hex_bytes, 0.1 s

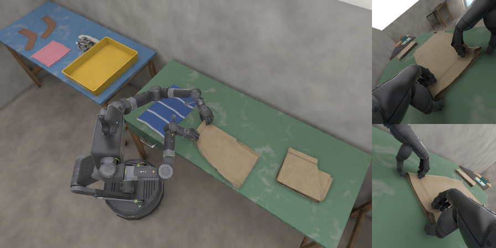R -50 1637 971, 18 98 8, 98 -19 4, 48, tips 15 13 124, 21 76 125, 4 76 125, -12 77 122, -27 80 109. L 46 1637 1094, 5 98 -19, -58 19 79, 48, tips 15 -13 124, 21 -76 125, 4 -77 125, -13 -77 121, -27 -81 109. Base. Camera 2458, -5 83 55, 100 6 0

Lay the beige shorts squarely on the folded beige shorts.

80280F8067D47F77F69798008008008007EC8008007EC8008007ED8008007E38008007EF8018197FB802AF68017ED8008008158008008137FA8008148007FF8207FC800800800
